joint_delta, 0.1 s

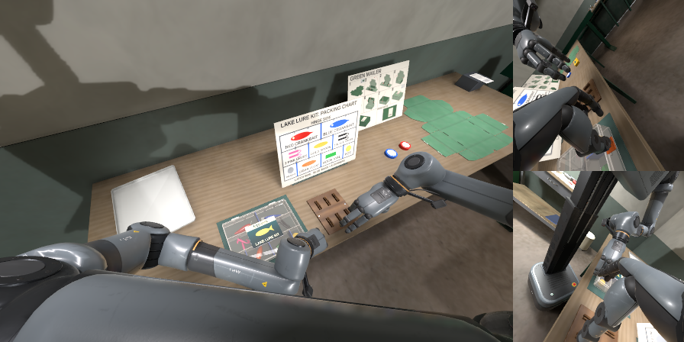R joints 33 84 -66 92 -54 73 59, 377 -300 155, -6 5 -100, -50 86 7, 96, tips 17 -13 122, 29 105 124, 6 107 125, -13 40 66. L joints 27 19 -92 108 -10 -66 45, 299 -146 70, 19 9 -98, -52 85 -2, 24, tips 16 -19 124, 26 -74 125, 6 -44 75, -13 -40 66. Torso joints 804. Base. Head 6 54. Camera 123 7 729, 58 6 -81, 10 -99 0

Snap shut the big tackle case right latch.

Rt500500500i501502499m500500500r500500500 L496497494477491519509499t500500500i500500500m500500500r500500500 B500500500
